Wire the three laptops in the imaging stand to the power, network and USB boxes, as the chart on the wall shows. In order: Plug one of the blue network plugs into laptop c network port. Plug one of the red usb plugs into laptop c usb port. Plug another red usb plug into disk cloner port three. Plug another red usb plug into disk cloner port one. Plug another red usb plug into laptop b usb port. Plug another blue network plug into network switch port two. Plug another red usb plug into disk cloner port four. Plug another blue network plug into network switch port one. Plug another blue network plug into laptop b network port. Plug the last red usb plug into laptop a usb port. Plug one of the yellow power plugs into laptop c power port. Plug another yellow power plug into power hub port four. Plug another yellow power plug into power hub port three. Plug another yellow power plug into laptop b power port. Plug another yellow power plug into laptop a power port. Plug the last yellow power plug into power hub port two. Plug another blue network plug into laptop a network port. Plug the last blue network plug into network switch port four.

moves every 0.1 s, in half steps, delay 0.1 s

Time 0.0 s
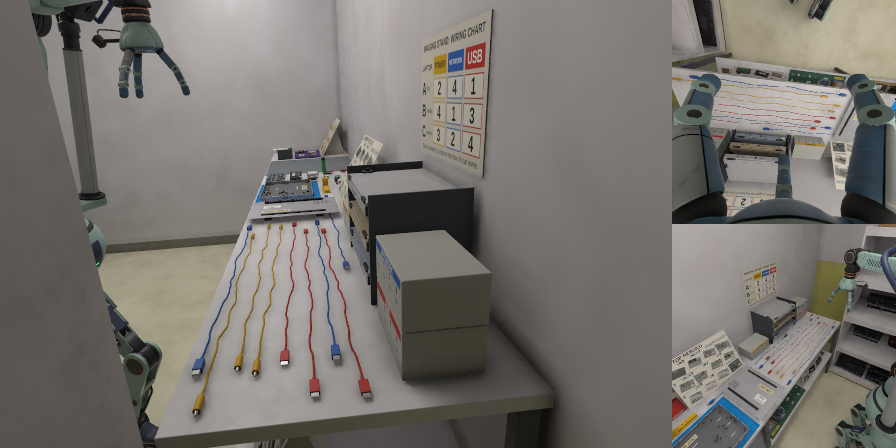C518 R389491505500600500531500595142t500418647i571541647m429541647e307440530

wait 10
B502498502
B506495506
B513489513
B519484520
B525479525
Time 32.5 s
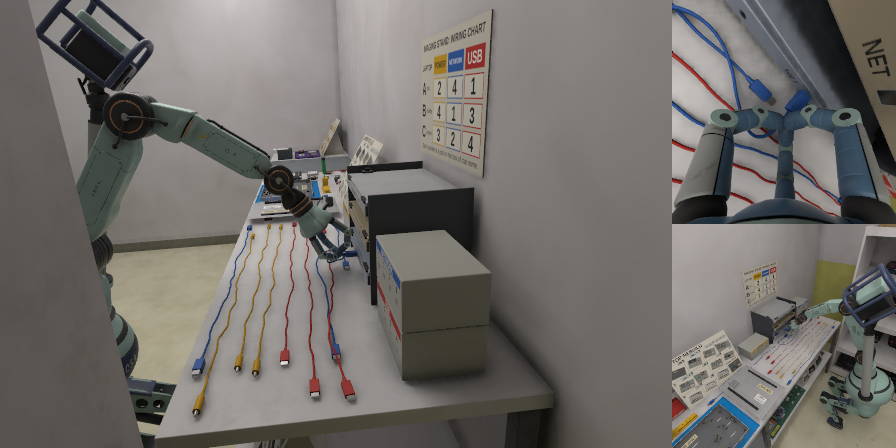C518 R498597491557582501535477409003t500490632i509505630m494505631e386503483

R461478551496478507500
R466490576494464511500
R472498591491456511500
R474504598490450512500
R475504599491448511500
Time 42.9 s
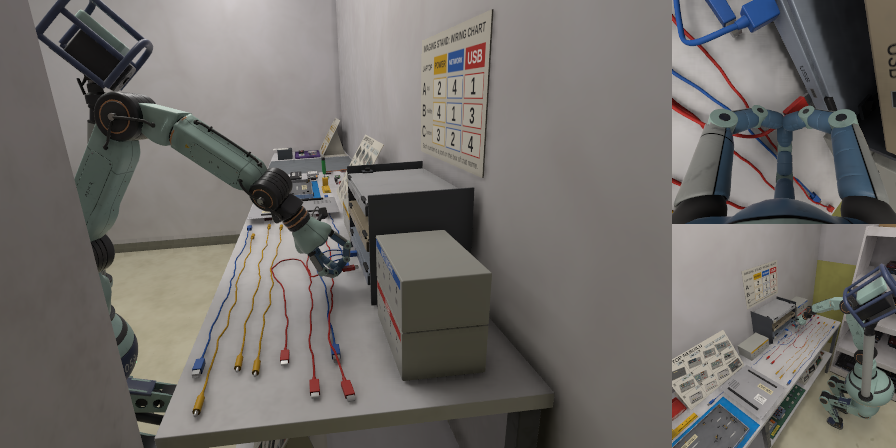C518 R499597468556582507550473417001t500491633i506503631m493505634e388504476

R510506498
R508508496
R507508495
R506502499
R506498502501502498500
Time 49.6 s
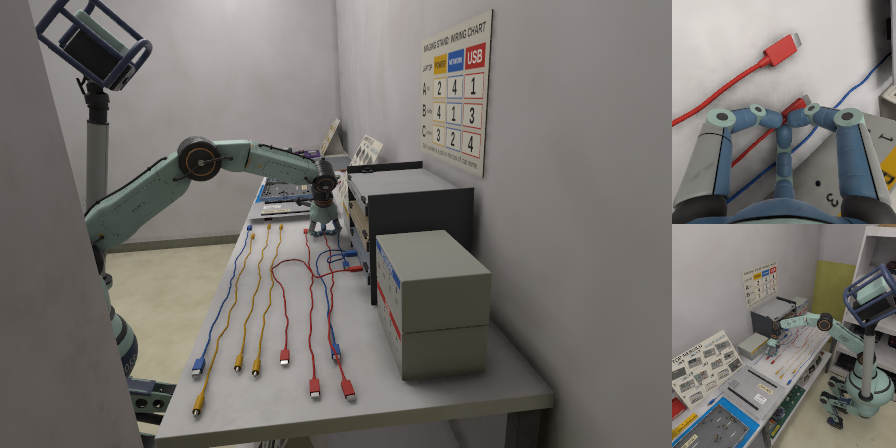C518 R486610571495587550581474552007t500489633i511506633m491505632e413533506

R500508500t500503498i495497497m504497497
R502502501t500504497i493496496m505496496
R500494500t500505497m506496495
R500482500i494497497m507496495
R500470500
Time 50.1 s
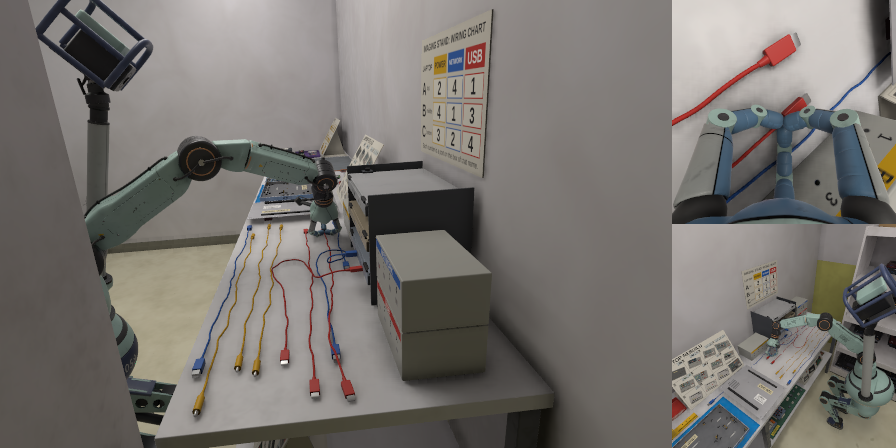C518 R486609571495587550581474552002t500490632i506504630m492505633e412533506

R501466498t500505497
R500470497
R500482497
hold
hold
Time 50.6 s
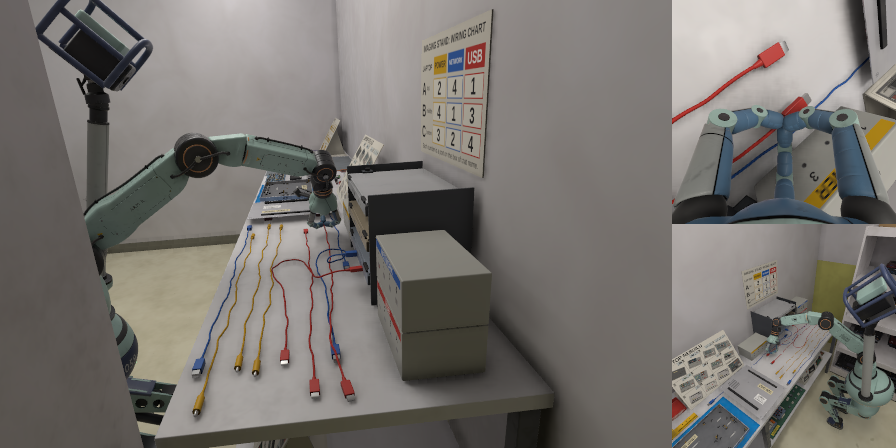C518 R486602570495587550581474552002t500491632i506504630m492506633e411530505

hold
hold
hold
R495484496
R489466491501502498500
R481448485501506498500
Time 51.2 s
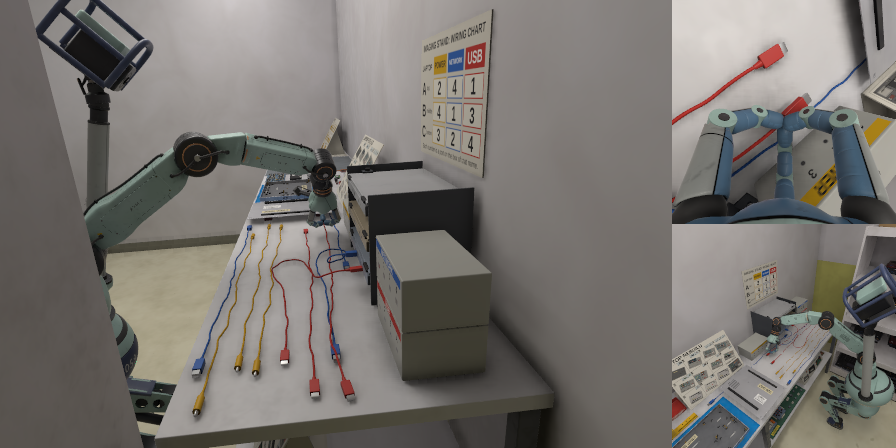C518 R486600570496586550581474552002t500491632i506504630m492506633e411530505

R477438478501508498500
R476430460504512498500
R477430440504518498500
R485444418502522501500
R495464405499526504500
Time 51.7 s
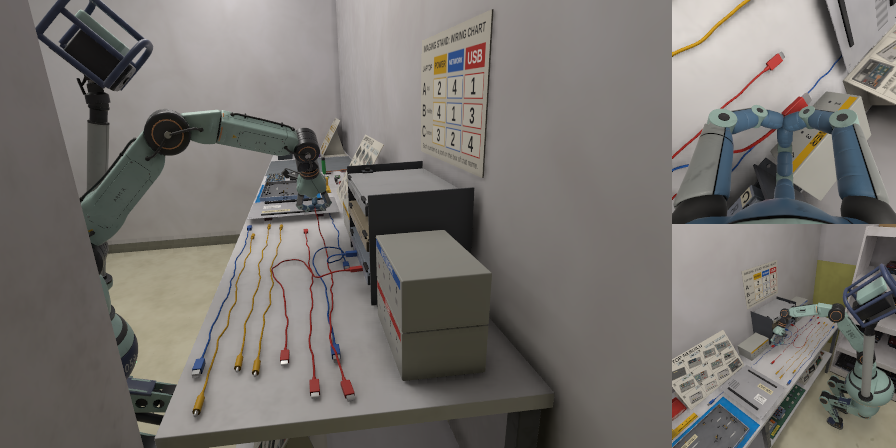C518 R480583559504585553587471541002t500491632i506504630m492506633e399515497

R504480397497528503500
R506490396497530503500t500506496i496498498m508494494
R505492393497532503500t500505497i497498499m507495495
R508492393497532503500i496498498m508494494
R508492393499532502500t500506496i495497497m509494493
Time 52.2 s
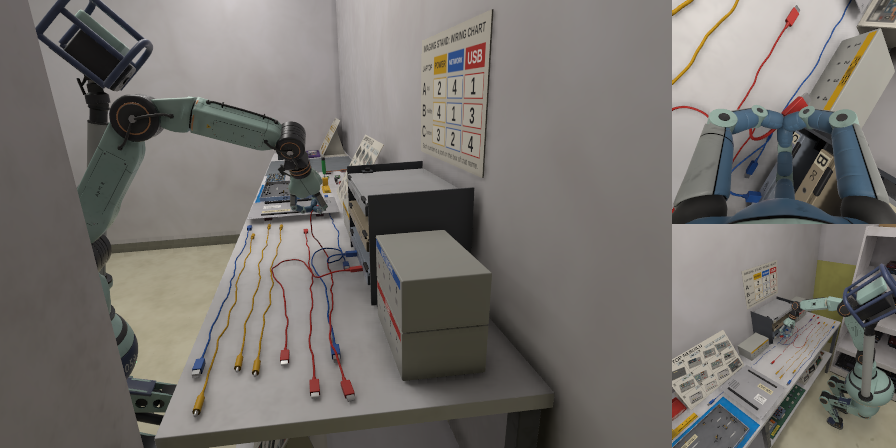C518 R482578530516585549595474515001t500491633i506503630m492506633e389505486

R508492395499532502500t500507495i494496496m510493492
R507492394497532500500
R507492394497532500500
R507492394498532499500
R506494396498532499500
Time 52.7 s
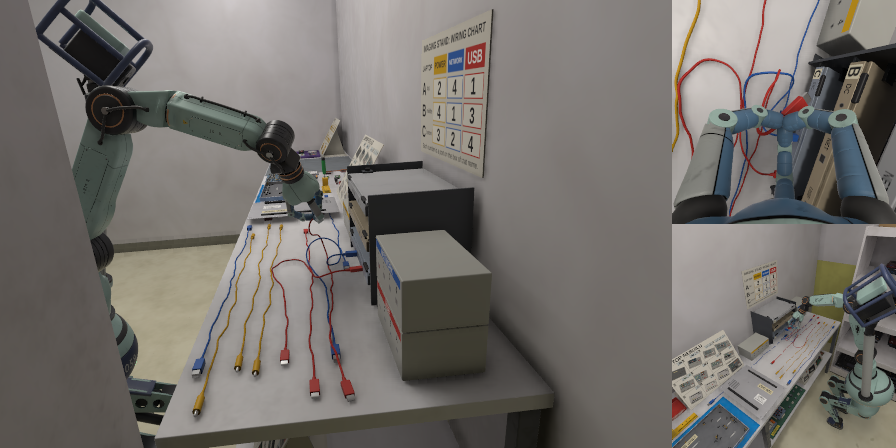C518 R484576501529586543596474486001t500491633i506503630m492506633e382501480

R504494394497532497500t500507496i495498497m508494493
R503494393497532497500t500507495i495497496m509494492
R503496396498532499500t500507496i495497497m508494493
R503498396498532499500t500507495m509493492
R501498395497532497500i494497496m510493492
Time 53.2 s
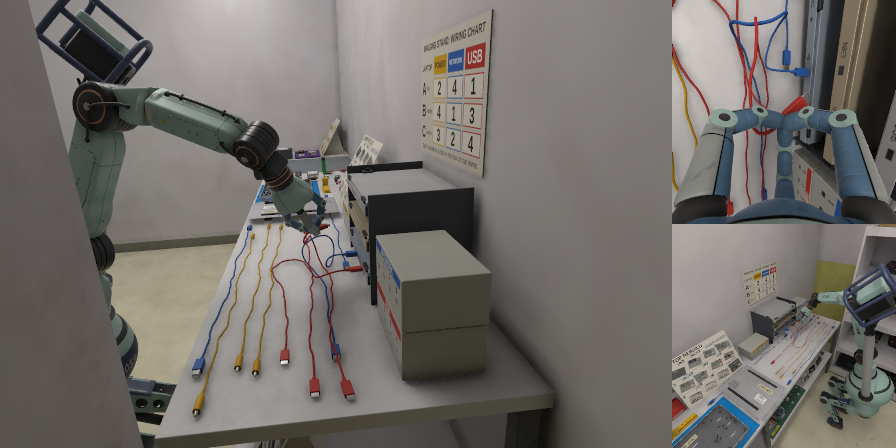C518 R485574472542585531587472459001t500491633i506503630m492506633e378499476

R500498393497532497500i495497497m509494493
R498498395498532499500t500508495i494496496m510493492
R500498396498530496500
R500498396498530496500
R501500395498530496500
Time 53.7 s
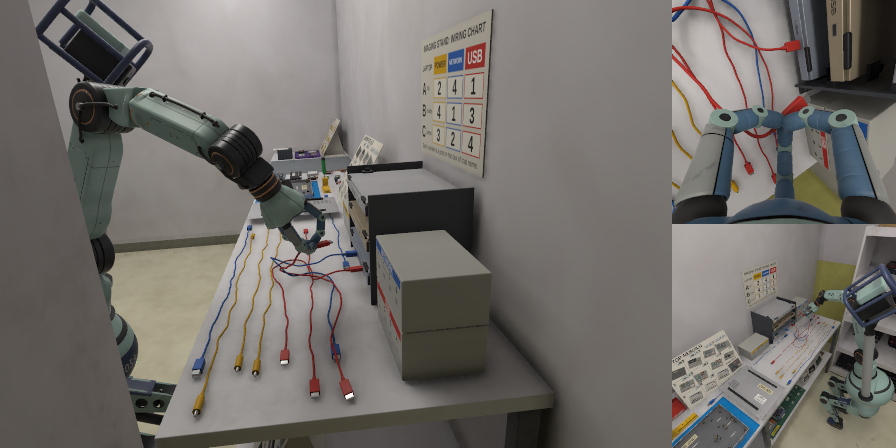C518 R486573443551584517571470436001t500491633i506503630m492506634e379499472

R506510396498528496500t500507495i495497497m509493493
R511522398500526497500i494496496m510493492
R518542409503524500500t500508494
R526560421504520501500
R534570437504516501500
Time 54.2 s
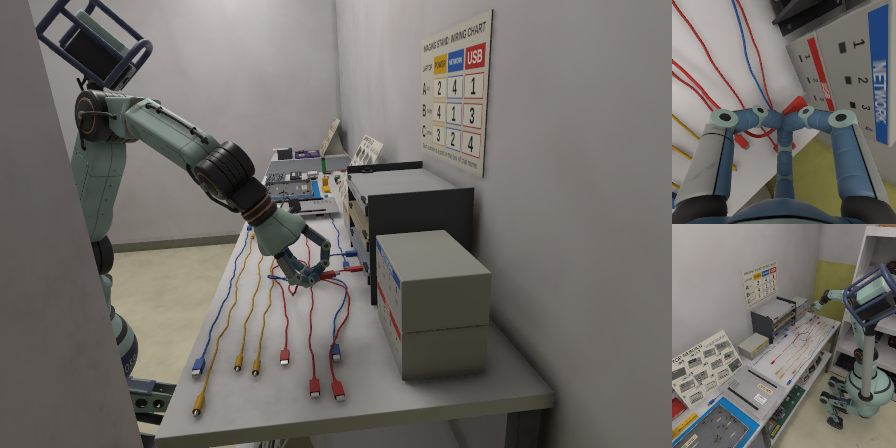C518 R489580416555583506553470421001t500491633i506503630m492506634e385504463

R535572451506512502500
R535566464504510501500
R535558470503508500500
R536542478501504498500
R538532485501500496500
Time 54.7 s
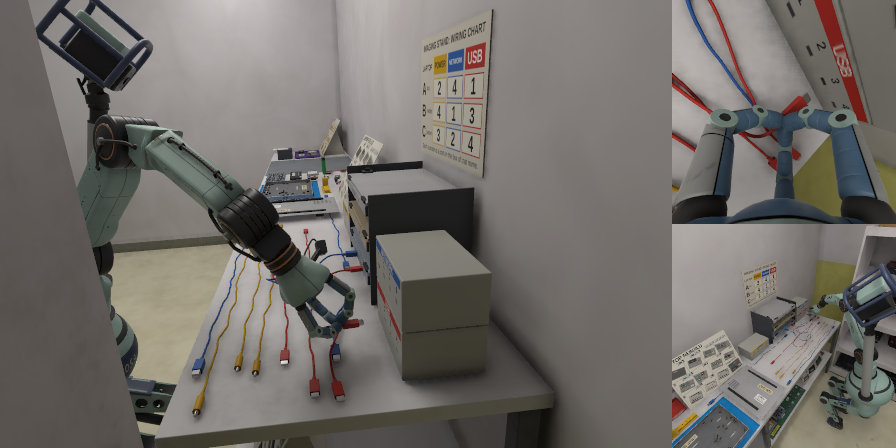C518 R498597405554584504546475415001t500491633i506503630m492506634e398516452

R536520494t500506496i496498498m508494494
R530512499498498496500
R516504500
hold
R500498500
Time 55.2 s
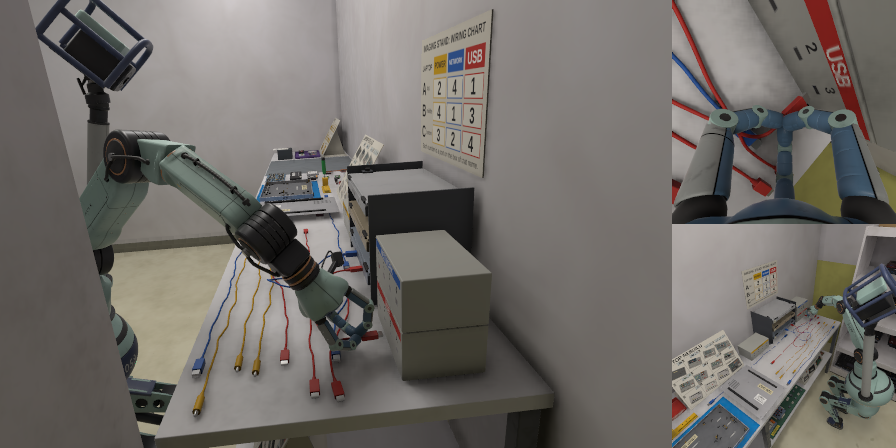C518 R506601403556583505546474415001t500491633i506503631m492506634e403523448

hold
hold
hold
hold
hold
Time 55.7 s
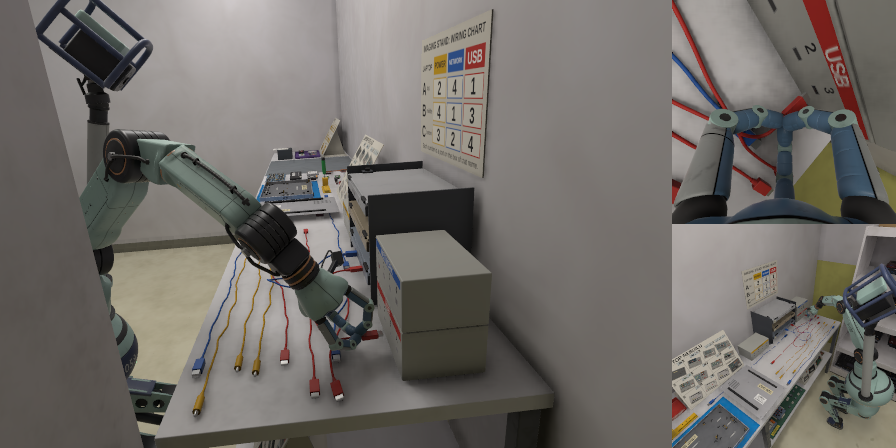C518 R506601403556582505546473415001t500491633i506503631m492506634e403523449

hold
R506498499
R510498500
R512498502
R512496502
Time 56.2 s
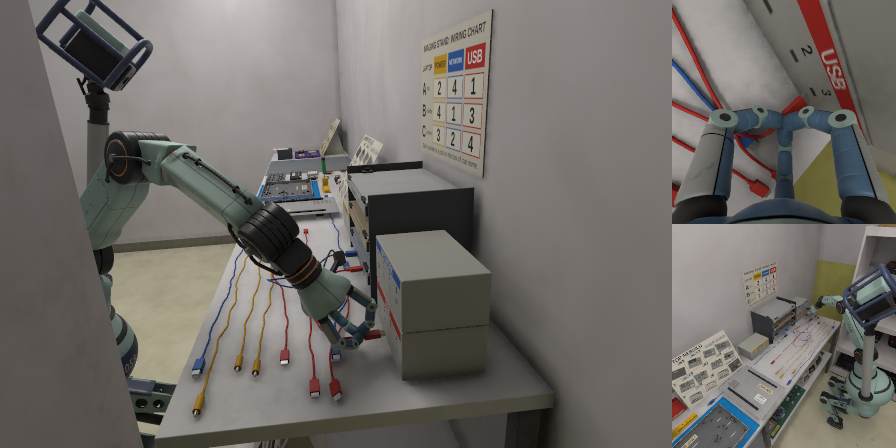C518 R507601403556582505546474415001t500491633i506503631m492506634e404523448

R508500499
R508506496
R508508496
R507508498
R506502499
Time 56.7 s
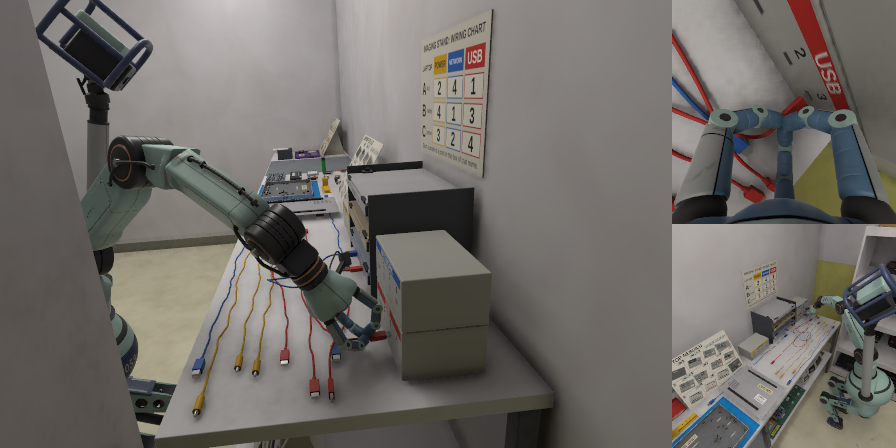C518 R509602403556582505546474415001t500491633i506503631m492506634e405526447

R506498502500504497500
R509498505500506497500
R511498506500506500500t500507495i495497496m509493492
R512500505500504500500t500508495i494496496m510493492
R514500501t500509494m511493491
